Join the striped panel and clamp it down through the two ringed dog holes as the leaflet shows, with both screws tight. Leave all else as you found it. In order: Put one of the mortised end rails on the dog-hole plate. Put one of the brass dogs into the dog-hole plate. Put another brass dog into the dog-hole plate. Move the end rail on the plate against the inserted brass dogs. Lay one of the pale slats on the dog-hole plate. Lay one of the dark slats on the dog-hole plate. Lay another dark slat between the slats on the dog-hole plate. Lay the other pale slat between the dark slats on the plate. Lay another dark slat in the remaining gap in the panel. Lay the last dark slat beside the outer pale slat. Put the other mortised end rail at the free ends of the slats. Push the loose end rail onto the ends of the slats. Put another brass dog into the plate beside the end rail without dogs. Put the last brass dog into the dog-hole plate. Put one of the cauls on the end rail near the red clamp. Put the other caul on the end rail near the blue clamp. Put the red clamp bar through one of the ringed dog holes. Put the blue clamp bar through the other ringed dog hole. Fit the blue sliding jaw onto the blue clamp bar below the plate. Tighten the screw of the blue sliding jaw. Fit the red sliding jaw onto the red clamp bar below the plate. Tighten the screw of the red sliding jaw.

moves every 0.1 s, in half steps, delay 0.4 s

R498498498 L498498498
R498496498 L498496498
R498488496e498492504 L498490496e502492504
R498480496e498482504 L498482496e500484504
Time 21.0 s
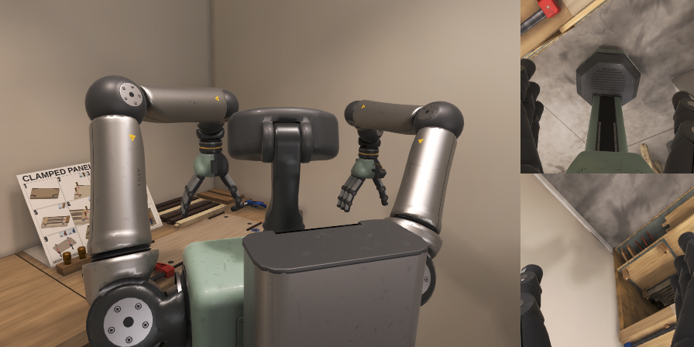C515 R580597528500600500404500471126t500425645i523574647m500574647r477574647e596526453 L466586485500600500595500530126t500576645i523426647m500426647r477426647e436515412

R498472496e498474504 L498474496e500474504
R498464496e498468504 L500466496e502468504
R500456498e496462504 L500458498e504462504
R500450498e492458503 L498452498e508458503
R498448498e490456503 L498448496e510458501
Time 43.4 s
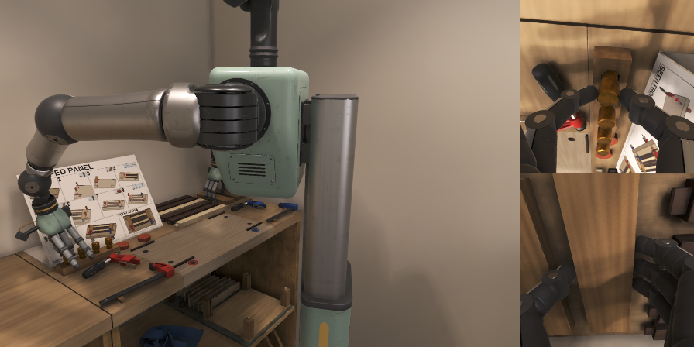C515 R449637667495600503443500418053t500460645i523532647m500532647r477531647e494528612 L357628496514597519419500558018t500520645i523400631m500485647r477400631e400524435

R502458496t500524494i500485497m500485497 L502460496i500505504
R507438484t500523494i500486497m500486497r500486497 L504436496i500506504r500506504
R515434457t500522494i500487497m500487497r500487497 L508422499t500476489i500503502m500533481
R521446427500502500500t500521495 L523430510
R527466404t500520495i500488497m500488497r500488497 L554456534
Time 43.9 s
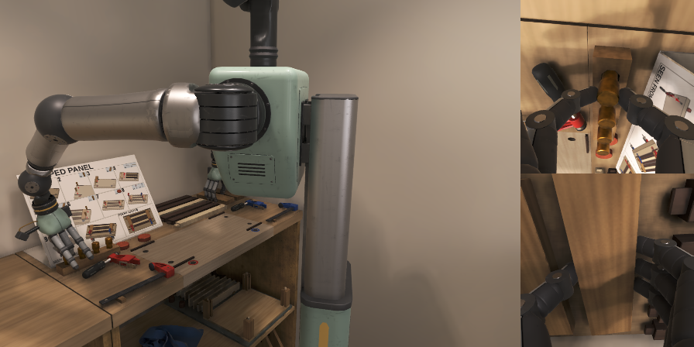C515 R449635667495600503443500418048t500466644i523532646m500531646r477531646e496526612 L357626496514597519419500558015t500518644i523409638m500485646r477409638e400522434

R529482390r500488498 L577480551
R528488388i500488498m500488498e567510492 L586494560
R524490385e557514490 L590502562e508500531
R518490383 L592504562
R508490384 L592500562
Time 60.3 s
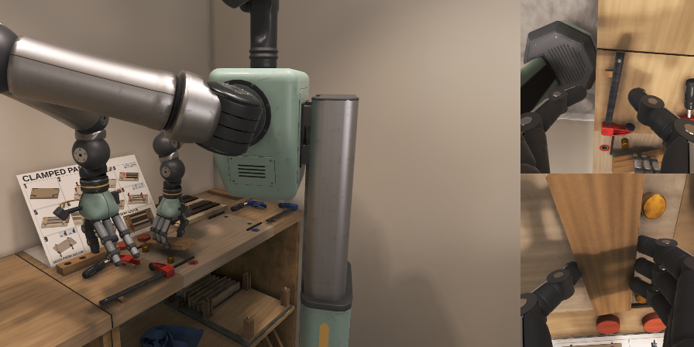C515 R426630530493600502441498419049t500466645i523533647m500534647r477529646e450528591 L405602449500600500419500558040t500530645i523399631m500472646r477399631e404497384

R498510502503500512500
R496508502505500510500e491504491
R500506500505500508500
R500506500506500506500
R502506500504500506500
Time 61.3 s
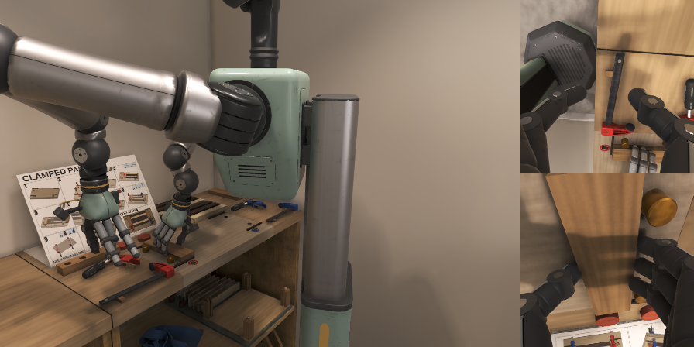C515 R425636530472596510441491420049t500466645i523533647m500534647r477529646e448534588 L405602449500600500419500558040t500530645i523399631m500472646r477399631e404497384

hold
hold
R502498500
hold
R502500500t500507499i500495499m500495499r500497500 L499504514500508500500
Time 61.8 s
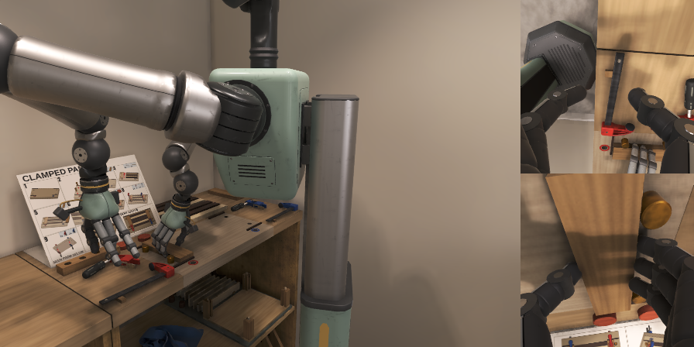C515 R425636528472595510441491420049t500466645i523533647m500534647r477529646e447534587 L405602449500600500419500558040t500530645i523399631m500472646r477399631e404497384

Rt500499500i500499500m500499500r500499500 L491516542500524500500
R500500500i500501500m500501500r500501500 L483528569500542500500
Ri500501500 L476538593500554500500e475516603
Rt500500499i500502500m500501500r500502500 L473542606500562500500e480518617
Rt500499500m500502500r500502500 L473542608502564500500e488522615
R504498498t500496500i500505500m500505500r500505500 L473542606502566500500
Rt500496500i500504500 L473542606502564502500
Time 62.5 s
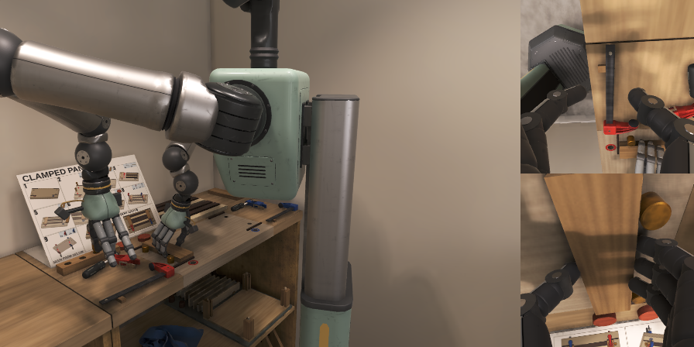C515 R424636528472595510441491420053t500464645i523534647m500535647r477529646e447534587 L402607460501600500434500575040t500530645i523399631m500472646r477399631e400500400

R504482498t500497500i500502500m500502500r500505500 L473542604502564502500
R502454500r500504501 L473542602502562500500
R509440517502490498500m500499500 L476536593502556500500
R519442547504474494500 L481528569502544502500e523536572
R529454576505460492500m500499499r500501500 L489516543502528502500e517534545
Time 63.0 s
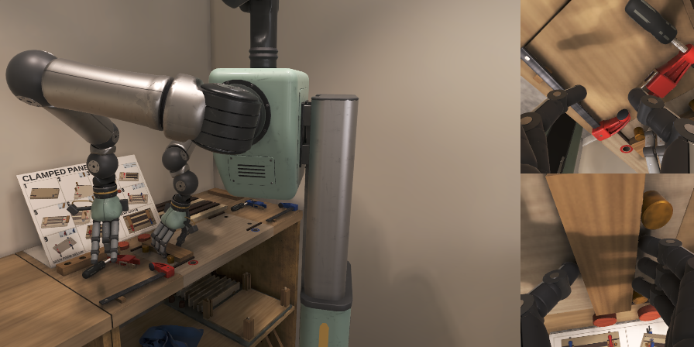C515 R425636529472595510441491420060t500461645i523538647m500539647r477534646e447534587 L394619490501600499490501599040t500530645i523399631m500472646r477399631e400507432

R536474593503450490500 L499504518e507516518
R539486603505444490500 L502500502502502502500e502506504
R537490605505442490500 L500498494e498508496
R535490605507442490500 L499498492500500500500e500506500
R535490607507442490500 L498498494
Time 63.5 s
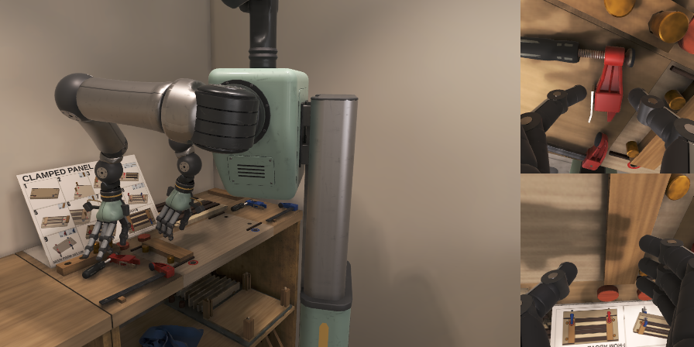C515 R429623541475596506460496409060t500461645i523538647m500538647r477537647e469523604 L389627510501600499530500595040t500530645i523399631m500472646r477399631e406515449

R537492607507442488500
R537492609507442488500
R535490605507442490500
R537490605507442490500
R535490603509444491500
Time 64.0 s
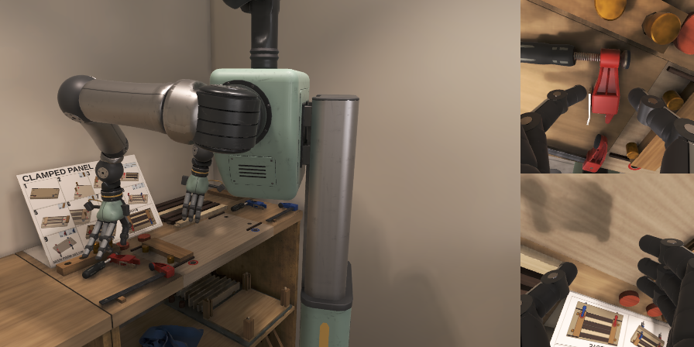C515 R440621571483599499512501401059t500461645i523538647m500538646r477537647e509523613 L388627510500600500530500595040t500530645i523399631m500472646r477399631e405515449

R535492601509446491500
R532492588507452490500
R523492568505462492500
R515496543504476494500
R507496517504490498500
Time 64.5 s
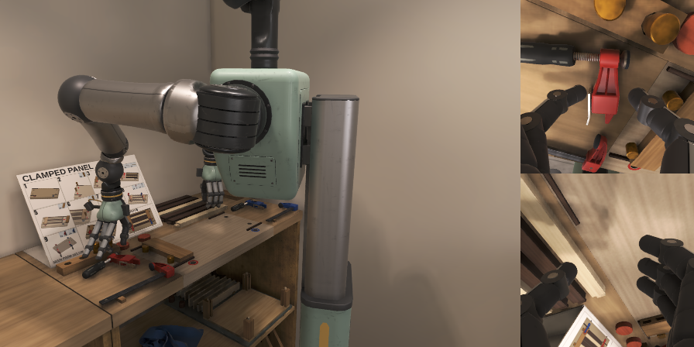C515 R451618601494600498562502421059t500461645i523538647m500538646r477537647e524523612 L388627510500600500530500595040t500530645i523399631m500472646r477399631e405515449

hold
hold
hold
hold
R499508516t500502500i500498499m500498500r500498500 L502516498e500524504
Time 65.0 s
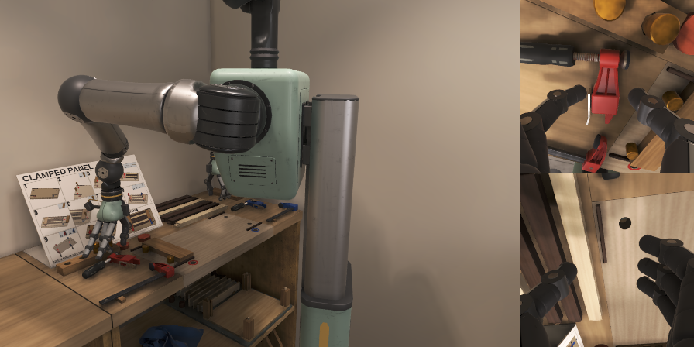C515 R456618615499600500579500439059t500461645i523538647m500538646r477537647e525523612 L388627510500600500530500595040t500530645i523399631m500472646r477399631e405515449

R494516532t500505500i500495499m500495500r500495500 L504532496e498540504
R494518534t500509500i500492500m500491500r500491500 L502536496e502538506
R494518528t500511500i500490500m500489500r500489500 L500532498
R497518522t500503500i500499500m500499500r500499500 L502526498
R499516518t500511497i500494499m500495499r500494499 L504520496
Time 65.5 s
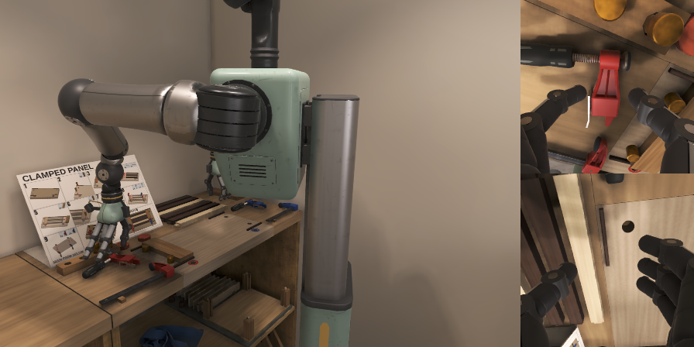C515 R455619618499600500579501439057t500462645i523537646m500536646r477536647e523523612 L389631510500600500530500595040t500530645i523399631m500472646r477399631e405519448

R497516518t500502500i500498500m500498500r500498500 L502510496
R497516518t500504500i500495500m500496500r500496500 L502502496i500498498
R497518518t500502500i500499500m500499500r500499500
R499520516t500513497i500494499m500494499r500493499 Li500498498
R499526508500500500500t500500501i500498500m500498500r500499500 L502500498
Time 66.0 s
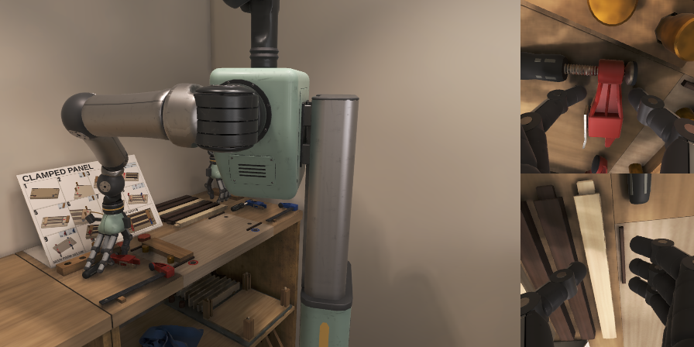C515 R454625625499600500579500439037t500473644i523528646m500528646r477527646e520523613 L389637510500600499530501595040t500530645i523399630m500472646r477399631e406524450

R502534500t500505499i500497500m500497500r500497500
R502530496t500495502i500501501m500501501r500502501 Li500498497
R504520494t500496501
R506512494 Li500497497
R508508495r500501500 Li500497496
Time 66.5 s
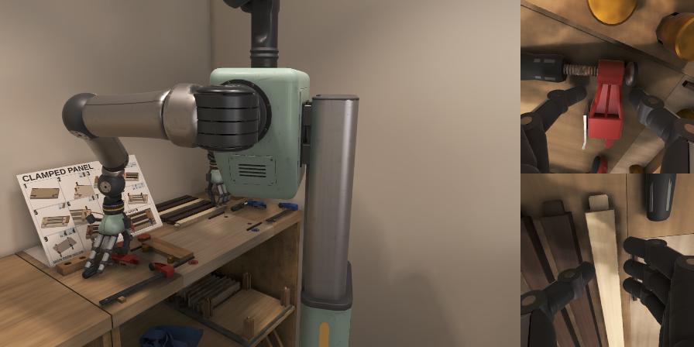C515 R453632629500600500579500439028t500478644i523524646m500524646r477523646e515524613 L389637510500600499530501595040t500530645i523399630m500472646r477399631e406524450

Rt500498500 Li500497496
R502498496t500499500 Li500497496
Li500497496
Li500497495
Rt500502500i500498500m500498500r500498500 Li500497495
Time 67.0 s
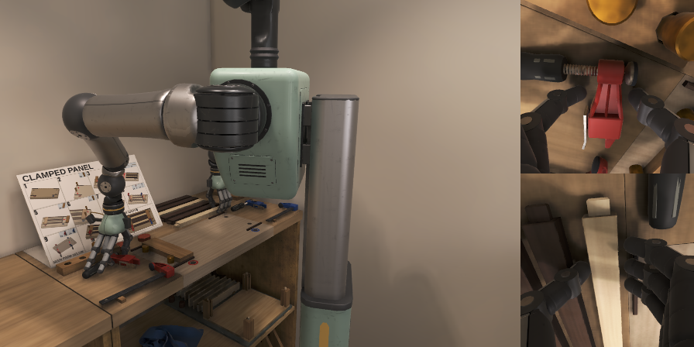C515 R454637628500600500579500439032t500474645i523525647m500524647r477524647e515525613 L389637510500600499530501595040t500530645i523398630m500472646r477399631e406524450

Rt500505500i500495500m500495500r500495500 Li500496495
Ri500495500m500495500r500495500 Li500496494
Rt500505500i500495500m500495500r500495500 Li500496494
Rt500501500i500499500m500499500r500499500 Li500495493
Rt500510496i500495498m500495498r500495498 Li500497495
Rt500519492i500490496m500491496r500491496 Li500496494
Rt500524489i500488495m500488495r500488495 Li500496493
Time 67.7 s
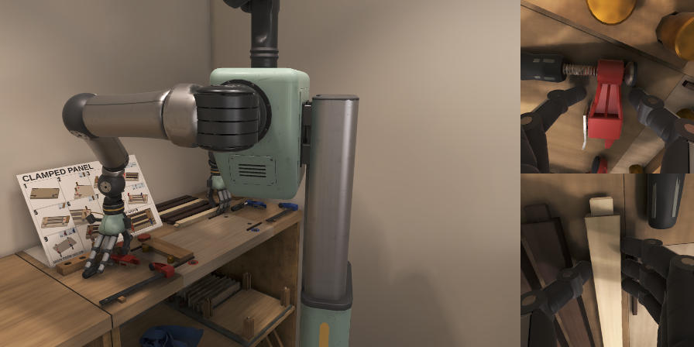C515 R454636628500600500579500439025t500477645i523520647m500520647r477520647e515525613 L389638510500600499530501595040t500530645i523398629m500472646r477399631e406524450

R502494498i500488496m500488496r500488496 Li500495493
R504472494t500524489i500487496m500487496r500487496 Li500493490
R509448485t500524489 Li500496495
R521450453 Li500501500
R533464422500498500500 Li500502502
R539478402 Li500503503
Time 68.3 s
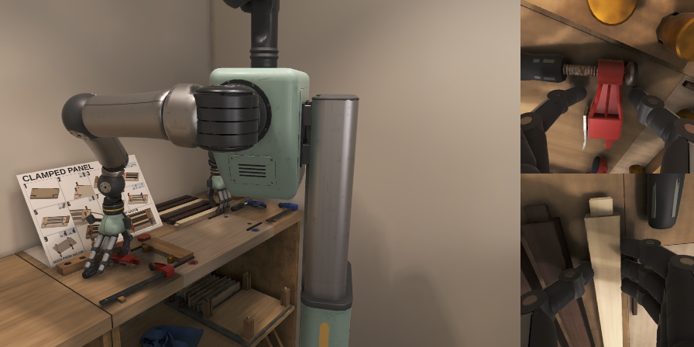C515 R454636628500600500579500439022t500479644i523519646m500519646r477519646e516524613 L389638510500600499530501595040t500530645i523396628m500472646r477399631e406524450

R539490394 Li500503503
R539494392498498500500 Li500502502
R537494394 Li500502501
R537494396
R535494402
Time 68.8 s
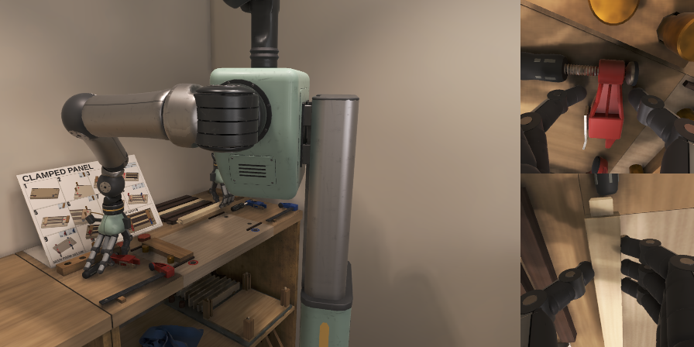C515 R461626610500600501580501439022t500479644i523519646m500519646r477519646e528523611 L389637510500600499530501595040t500530645i523398629m500472646r477399631e406524450

R532496418498498500500 Li500503502
R522496443 Li500498498
R512496469 Li500497497
Li500497496
R502498498498500500500
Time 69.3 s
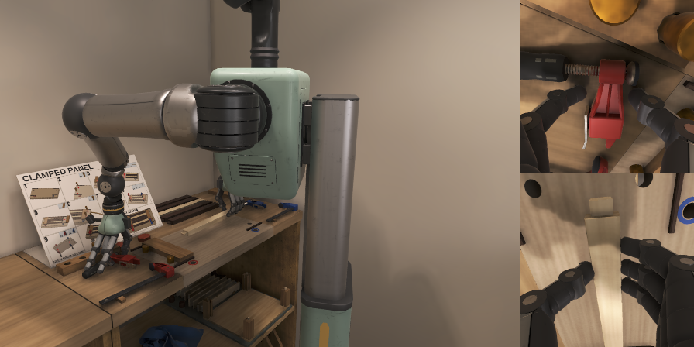C515 R469625585500600501580501440022t500479644i523519646m500519646r477519646e530523611 L389637510500600499530501595040t500530645i523399631m500472646r477399631e406524450

Li500502501
R500502498 Li500502500
R498520500498500498500 Li500502500
R496538502496500496500 Li500502500
R496542500 Li500496494
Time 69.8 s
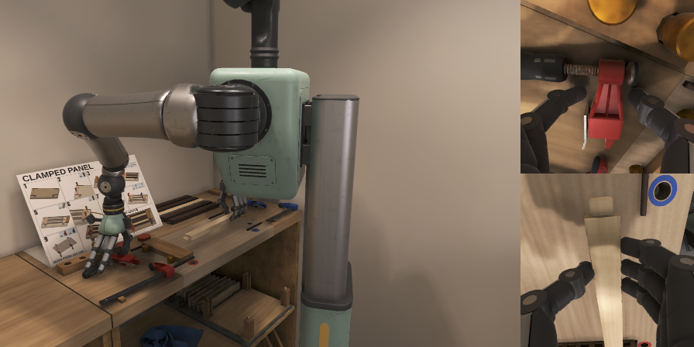C515 R472625578500600500581500441022t500479644i523519646m500519646r477519646e529523611 L389638510500600499530501595040t500530645i523398630m500472646r477399631e406524450

R498536498 Li500495493
R500526494 Li500495492
R499514492 Li500498496
R495504488 Li500498495
R491500485 Li500497494
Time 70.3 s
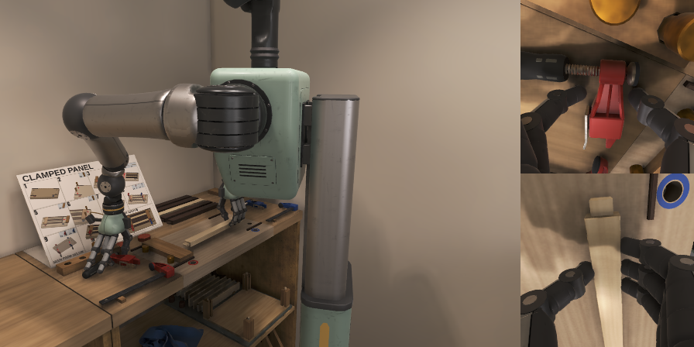C515 R471633578502600498581497441022t500479644i523519646m500519646r477519646e523524612 L389637510500600499530501595040t500530645i523399630m500472646r477399631e406524450

R491498483 Li500496494
R493498483 Li500495493
R495498488 Li500495492
R499498492 Li500494491
R500496494 Li500498497
